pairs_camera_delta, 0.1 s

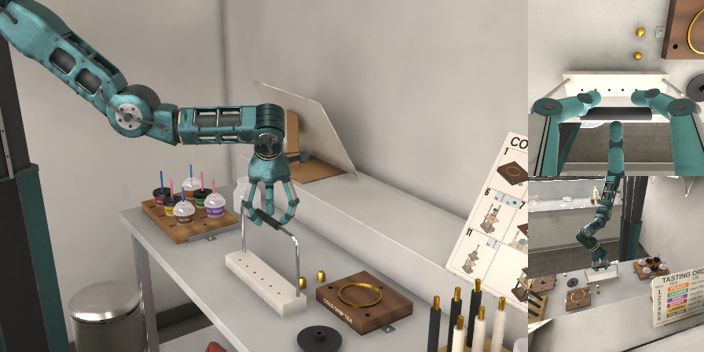R 15 88 1336, 3 93 36, 1 36 -93, 44, tips 0 -31 152, 27 15 152, -26 15 152. Base. Camera 736, -3 -93 -36

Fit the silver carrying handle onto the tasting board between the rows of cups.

position x=+0 y=+0 z=+0 grip=-6 thumb thumb_x=+0 thumb_y=+6 thumb_z=+0 index index_x=-5 index_y=-2 index_z=+0 middle middle_x=+4 middle_y=-2 middle_z=+0 | base forward=+0 left=+0 turn_left=+0.0
